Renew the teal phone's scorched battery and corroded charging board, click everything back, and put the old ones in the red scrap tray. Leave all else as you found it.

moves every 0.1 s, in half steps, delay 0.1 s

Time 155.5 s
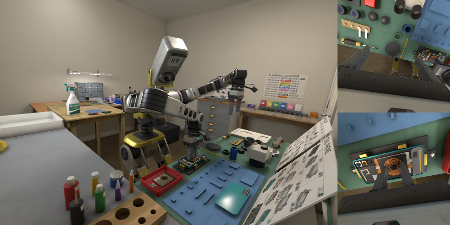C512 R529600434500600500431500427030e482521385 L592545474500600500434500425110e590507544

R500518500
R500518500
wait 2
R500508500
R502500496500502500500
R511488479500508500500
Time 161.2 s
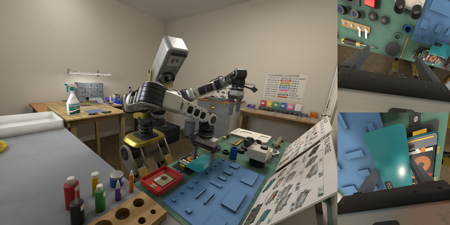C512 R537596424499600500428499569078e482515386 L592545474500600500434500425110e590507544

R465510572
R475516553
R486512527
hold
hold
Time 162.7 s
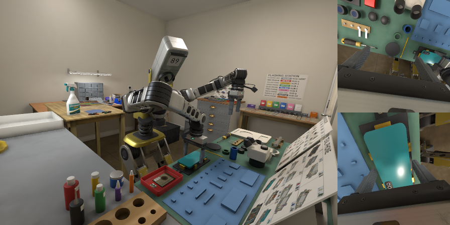C512 R531600436498600501428498569085e486515388 L592545474500600500434500425110e590507544

hold
R500494500498500499500
R500490500497500496500
R502492501
hold
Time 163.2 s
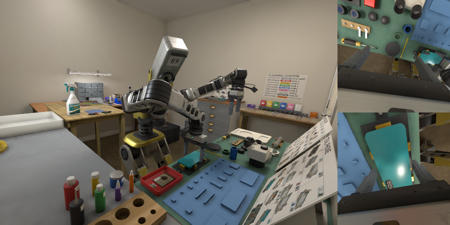C512 R531599436500600500428500569085e485514389 L592545474500600500434500425110e590507544

R500500500
R500500500500500500460
R500500500500500500460
R500500500500500500467
hold
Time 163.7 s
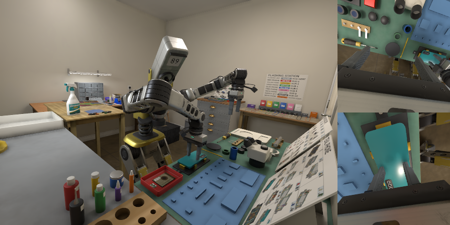C512 R531599436500600500428500569040e485514389 L592545474500600500434500425110e590507544

hold
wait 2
R500508500
R500516500
R500518500
R500524500
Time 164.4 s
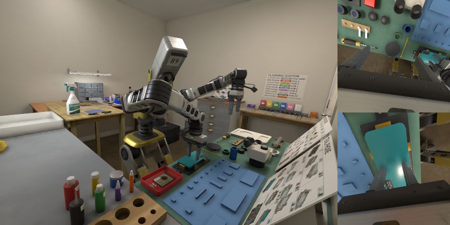C512 R531599436500600500428500569040e486515389 L592545474500600500434500425110e590507544

R500526500
hold
hold
R500504500
R498484499
R495460497
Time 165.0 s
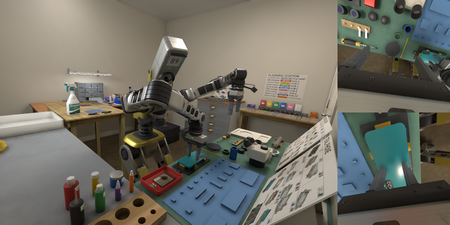C512 R531599436500600500428499569040e485514388 L592546474500600500434500425110e590507544

R488442494
R472440485
R457442478
R448442474
R445444472500500500540e423470488
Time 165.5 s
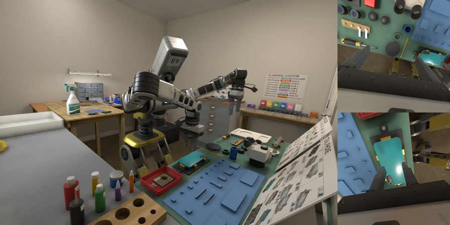C512 R522583431500600500428500569040e471507385 L592545474500600500434500425110e590507544

R454454476499500502540e435478491
R466468483499500502540
R482484491499500502530
hold
hold
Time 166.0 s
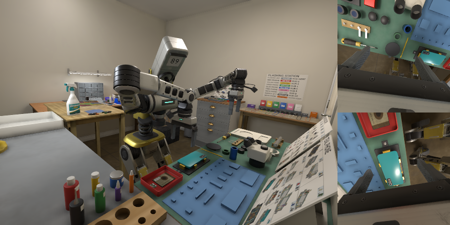C512 R515575427500600500428500569110e460504383 L592545474500600500434500425110e590507544

hold
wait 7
R498500499
hold
hold
hold
